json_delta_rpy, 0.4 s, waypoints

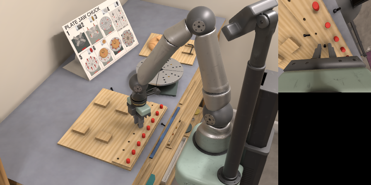R 358 41 36, 0 -1 -100, -86 51 0, 23. Base. Camera -130 1112 1205, 32 -70 -65, -91 -42 0

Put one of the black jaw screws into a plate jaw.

{"arm": {"position": {"x": 0.0, "y": 0.0, "z": 5.4}, "rotation": {"roll": 0.2, "pitch": -0.1, "yaw": -0.2}, "grip": 0.00}}
